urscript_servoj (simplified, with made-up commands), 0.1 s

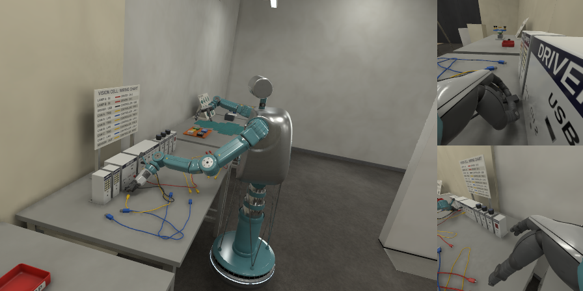R joints 72 68 -53 66 126 -78 -14, 517 -402 232, -23 63 -74, 94 35 0, 96, tips 15 -12 123, 21 106 124, 4 106 125. L joints 48 28 -31 58 -13 -77 140, 635 502 13, 63 23 -74, 35 -94 0, 4, tips 17 -34 106, 18 -61 108, 6 -43 65. Torso joints 298. Base. Camera 21 1563 694, 16 -94 -31, -97 -22 14
right: servoj([1.2582, 1.1892, -0.9184, 1.1500, 2.1940, -1.3579, -0.2403])
right: rq_move(0)
right: set_thumb([0.015, -0.012, 0.123])
right: set_index([0.021, 0.106, 0.124])
right: set_middle([0.004, 0.106, 0.125])
left: servoj([0.8304, 0.4964, -0.5354, 1.0086, -0.2304, -1.3441, 2.4483])
left: rq_move(245)
left: set_thumb([0.017, -0.034, 0.106])
left: set_index([0.018, -0.061, 0.108])
left: set_middle([0.006, -0.043, 0.065])
set_torso([0.298])
set_base([0.000, 0.000, 0.0000])

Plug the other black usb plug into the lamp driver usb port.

right: servoj([1.2576, 1.1890, -0.9186, 1.1494, 2.1940, -1.3576, -0.2411])
left: servoj([0.8349, 0.5362, -0.5502, 1.0990, -0.1897, -1.4140, 2.4252])
left: rq_move(255)
left: set_thumb([0.019, -0.045, 0.100])
left: set_index([0.021, -0.047, 0.100])
left: set_middle([0.006, -0.044, 0.064])
set_base([0.000, 0.000, 0.0007])
